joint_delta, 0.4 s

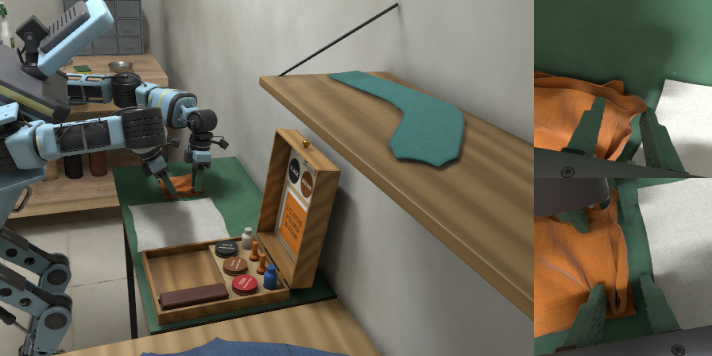R joints 138 25 -116 122 67 -75 99, 488 -108 30, 43 -10 -90, 1 -99 12, 36. L joints 124 -11 -101 46 -71 81 55, 568 -105 31, -11 -12 -99, 1 -99 12, 36. Torso joints 333. Base. Camera 234 -1554 799, 33 83 -44, 94 -34 6

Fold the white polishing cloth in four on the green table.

R504498496500503489495500 L498497505495502494497500 B500500500
